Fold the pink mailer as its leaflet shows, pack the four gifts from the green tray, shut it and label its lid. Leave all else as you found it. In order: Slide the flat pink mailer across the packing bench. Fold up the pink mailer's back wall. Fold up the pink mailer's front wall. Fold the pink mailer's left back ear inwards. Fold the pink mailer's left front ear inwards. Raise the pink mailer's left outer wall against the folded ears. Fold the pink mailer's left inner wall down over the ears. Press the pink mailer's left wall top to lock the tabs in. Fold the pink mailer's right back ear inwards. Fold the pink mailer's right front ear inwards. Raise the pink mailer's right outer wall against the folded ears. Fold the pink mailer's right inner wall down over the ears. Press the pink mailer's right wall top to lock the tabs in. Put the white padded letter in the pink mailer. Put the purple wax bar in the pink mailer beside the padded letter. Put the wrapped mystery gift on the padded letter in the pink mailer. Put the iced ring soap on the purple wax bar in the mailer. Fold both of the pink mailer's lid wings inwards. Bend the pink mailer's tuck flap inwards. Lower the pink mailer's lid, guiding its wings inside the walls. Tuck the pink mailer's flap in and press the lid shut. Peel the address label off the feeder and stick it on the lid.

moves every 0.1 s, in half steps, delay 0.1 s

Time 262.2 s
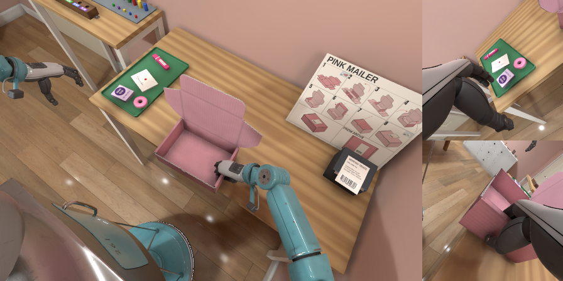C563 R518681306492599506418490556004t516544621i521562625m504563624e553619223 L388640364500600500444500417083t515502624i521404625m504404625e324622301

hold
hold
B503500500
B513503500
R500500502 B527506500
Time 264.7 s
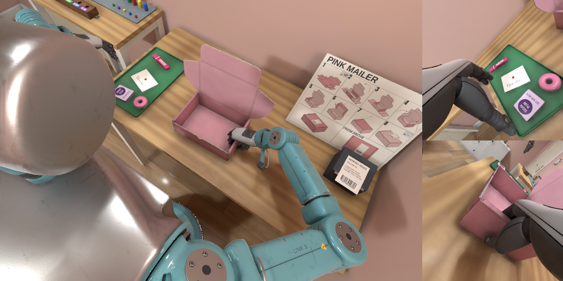C563 R530681335493600506423491563006t516542622i521562625m504564624e566619251 L408645400499600500437499422096t515509624i521397625m504397625e338615340

R498490500t500501499i500499499m500499499 L531516522500510498500
R500474500502496502500t500501500i500500499m500500499 L531516522500510500500
R502456502503492504500t500498500i499502500m500502500 L531518522500508500500
R509436517503490506500i499503500m500503500 L531518522500508498500
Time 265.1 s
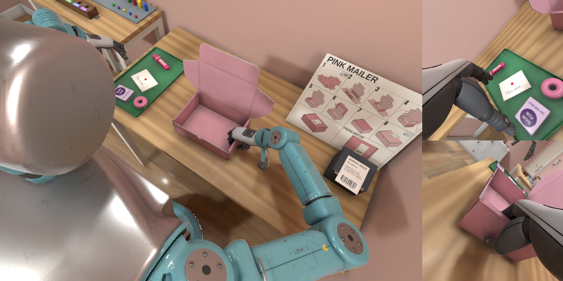C563 R530677335492599507422489561008t515541622i521563625m504565624e566617251 L415649405499600500431499427096t515509624i521397625m504397625e339608348

R512424529503490506500t501498499 L530518522500510498500
R511430523503492504500t500496500m500501500 L530518524502510500500
R509448505i501499500m500498500 L530518522502508500500
R513474492500500500500t500494502m500497501 L531518522500508500500
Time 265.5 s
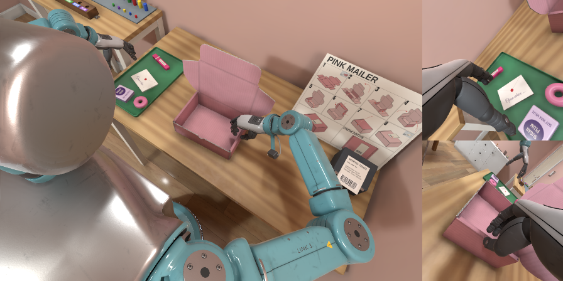C563 R532662340488599508418486556014t516538622i520566625m504568624e567613254 L421653410500600500427500432096t515509624i521397625m504397625e344608354

R516498487t500493502i501500501 L531518522500510500500
R513516492t500493502m500499501e503498492 L533518521500510500500
R505524495 L531520520500510500500
R502524498 L529524518500508500500
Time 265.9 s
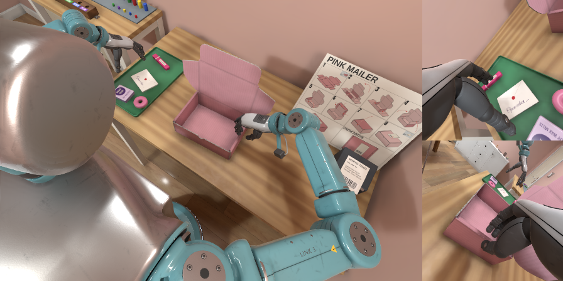C563 R535663338488599508418486556020t515530624i521566626m504565625e568612253 L428656415500600500422500437096t515509624i521397625m504397625e352617358

R500520500 L525528517500506500500
R500516500t500499500 L516534510502504500500
R502518500m499501501 L505538505
Ri500501500 L500526502
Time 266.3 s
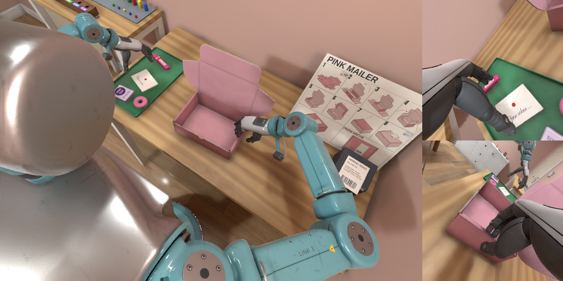C563 R535665338488599509419485556021t515529624i521565625m505564624e568614253 L432663417500600500420500440096t515509624i521397625m504397625e357622358

Rm499502501
Ri500502500m500503501 L502502502
Rm500503502
Rm500503502
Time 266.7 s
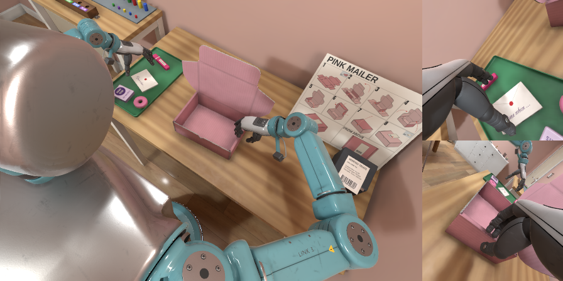C563 R535665338487599509419485556022t515528624i521565625m504564624e568614253 L432665418500600501420500440096t515509624i521397625m504397625e357622358

Rm499503502
R504508497t500496500i500505501m499507502 L500506502t500499500i500501500
R511472494498502498500t500491500i499512500m499515502 L500534502
R519434489498506498500t500486500i499519500m500521502 L501564504
R524428486500518498500t500483500i500518500m500518500 L498566502
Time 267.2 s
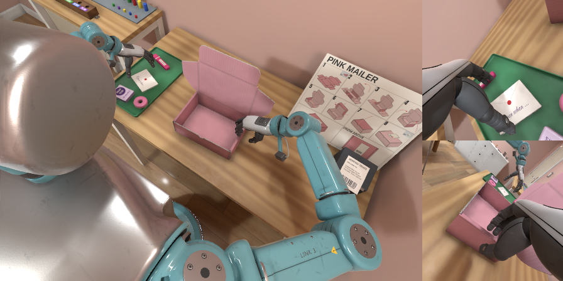C563 R537659337488599508420486558042t515520624i521577625m503578626e569611251 L432672418500600500420500440095t515508624i521398625m504397625e358625357

R528450482501530496500t500484500i500514500m501512499 L498554500
R530466481501536496500t500489500i501506500 L500542500
R530468481502538498500 L500534500500500500500t500496500i500503500m500502500
R528470482502536498500 L500520500t500490500i500509500m500508500
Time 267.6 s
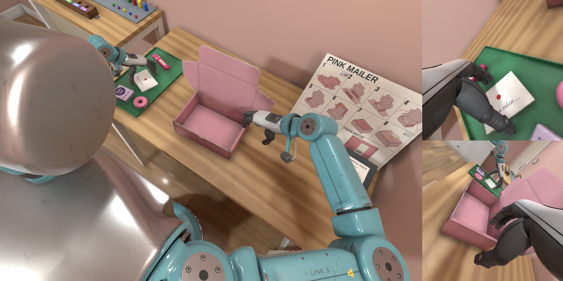C563 R543650333493599511436487575070t515505624i521589625m504590625e572605240 L432682418500600500420500440094t515507624i521399625m504398625e360629356

R528470482502536498500e505470453 L500504500t500487500i500512500m500512500
R528470482504538497500 L500478500t500495500i500505500m500512500
R528470482504538497500 L500458500i500499500m500505500
R528470482502536498500 L500448500t500494501i500502501m500499500
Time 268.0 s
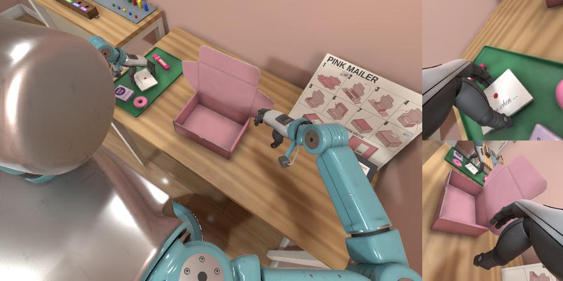C563 R549643329499599515458486590071t515504624i521589625m504590625e573599231 L431678418500600500420500440078t515500624i521407625m504408626e359627356

R528468484502536498500 L500450500t500488501i500505501m500499500
R528470484502538498500 L500468500t500485500i500508500m500502499
R530470483502538498500 Li500509500m500505500
R530470481502538498500
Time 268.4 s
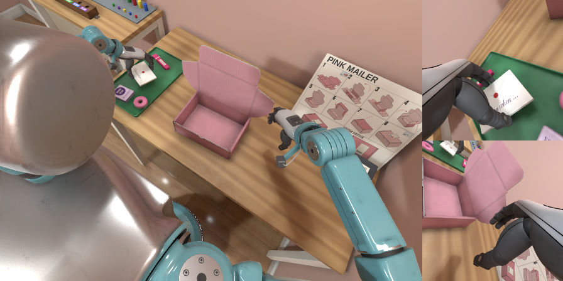C563 R556637326505599515484486598071t515504624i521589625m504590625e572596224 L432671418500600500420500440071t515494624i521409625m504407625e358625357

R526472484502534498500 L500500500t501489500i500508500
R517482489502522498500 Lt500507500i500498500m500502500
hold
hold
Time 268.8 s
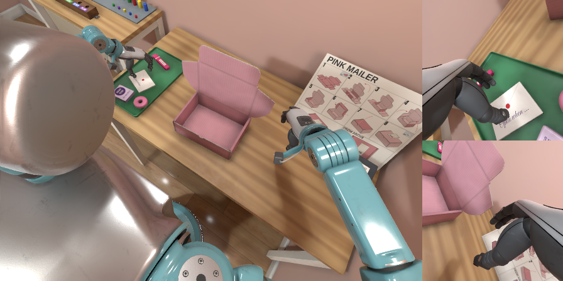C563 R560632323509598516500484599071t515504624i521589625m504590625e572594221 L432671418500600500420500440064t515491625i521413626m504412625e358625357

hold
R500500500 L492514497500504500500t500502500i500498500m500499500
L485526494500506500500t500507500i500493500m500494500
L485530496500506500500t500512500i500488500m500488500
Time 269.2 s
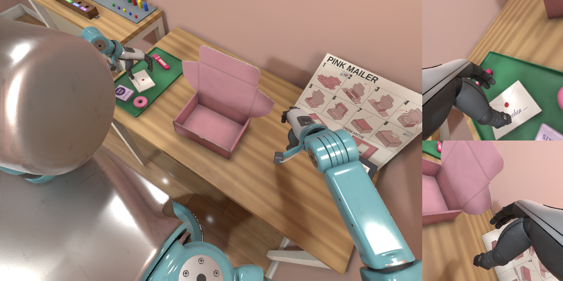C563 R560633323509598515500484599071t515504624i521589625m504590625e572594221 L430674417500600500418500442071t515496624i521410626m504410625e357625356

L492526497t500512500i500491500m500488500
L498522498i500493500
L500518498
L498516500
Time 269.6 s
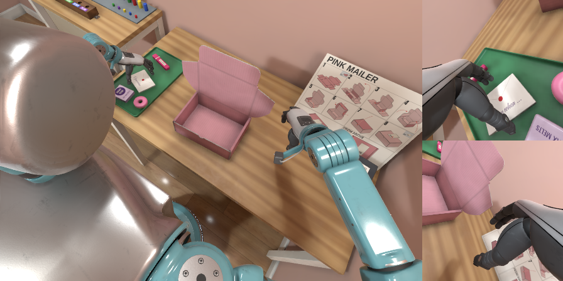C563 R560632323509598515500484599071t515504624i521589625m504590625e572594221 L429679417500600500418500443095t515508624i521398625m504398625e357626355

L498516500
L500518500
L502516500
hold
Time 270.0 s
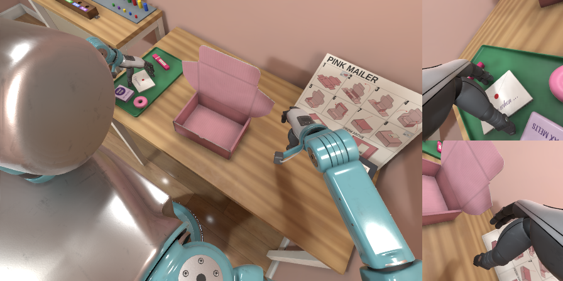C563 R560632323509598515500484599071t515504624i521589625m504590625e572594221 L429682417500600500417500443095t515508624i521398625m504398625e357627355

L500502500
Lt500498500i500503500m500502500
Lt500492500i500508500m500508500
Lt500489500i500511500m500512500
Lt500489500i500510500m500511500
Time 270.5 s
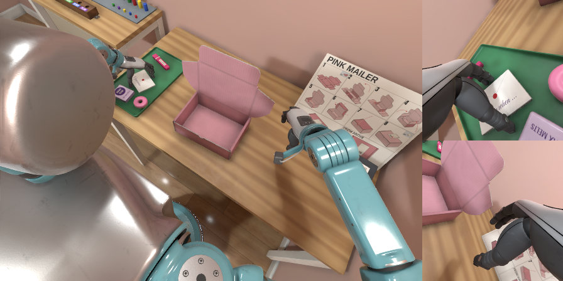C563 R560632323509598515500484599071t515504624i521589625m504590625e572594221 L429683417500600500418500443084t515503625i521405626m504403625e358627355

Lt500497500i500501500m500501500
Lt500493501i500502501
L500496500t500490501i500504501m500500499
L500478500m500502500
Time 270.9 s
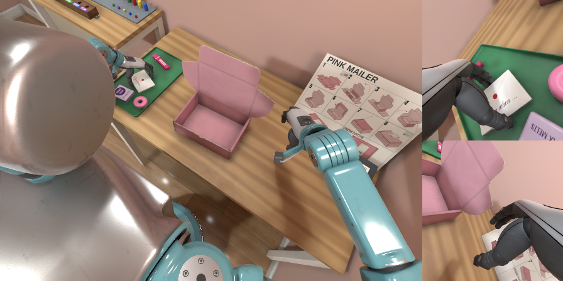C563 R560633323509598515500484599071t515504624i521589625m504590625e572594221 L429683417500600500418500443077t515499625i521407626m504406625e357627355

L500458500t500491500i500508500m500505500
L500448500
L500452500
L500470500t501490501m500503500
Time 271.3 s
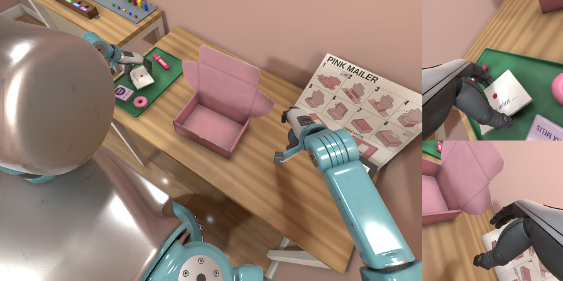C563 R560632323509598516500484599071t515504624i521589625m504590625e572594221 L429674417500600500418500443076t515499624i521408626m504407625e356623356

L500488500
hold
hold
hold
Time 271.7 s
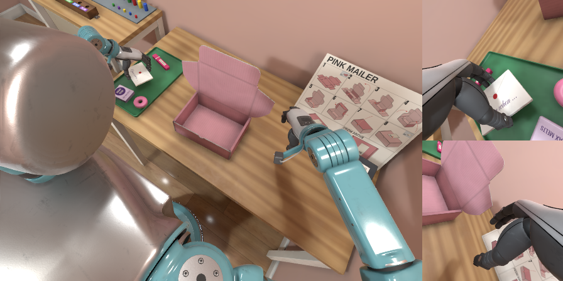C563 R560633323509598515500484599071t515504624i521589625m504590625e572594221 L429671417500600500418500443076t515499625i521408626m504408625e355623356

L507462493
L517426479500496500500
L536434454500492500500
L553466432498486500500
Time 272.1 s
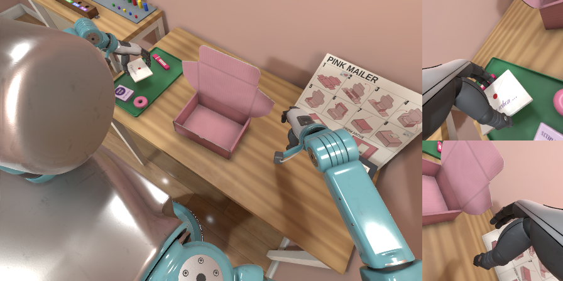C563 R560632323509598516500484599071t515504624i521589625m504590625e572594221 L433661412500600500419500441076t515499625i521408626m504408625e354620357

L561484420498484500500
L564490416500484500500
L564492416500484500500
L565492418500484500500
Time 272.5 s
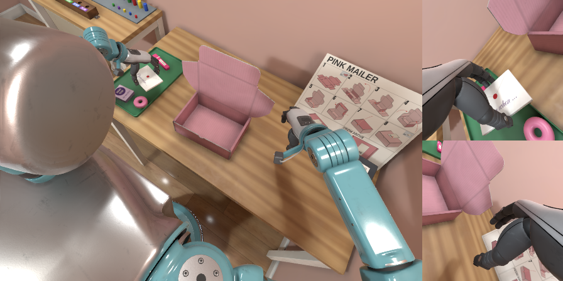C563 R560633323509598515500484599071t515504624i521589625m504590625e572594221 L446658395500600500427500432076t515499625i521408626m504408625e361627358

L565492418500484498500
L565492418500484498500
L567494419498484500500
L571494423498484500500
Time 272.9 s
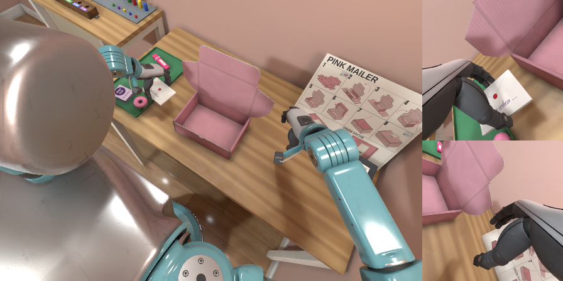C563 R560632323509598515500485599071t515504624i521589625m504590625e572594221 L460656378500600500436500423076t515499625i521408626m504408625e377637358

L579496430500484500500
L586498439500486500500
L592500452500488500500
L598502463500490500500
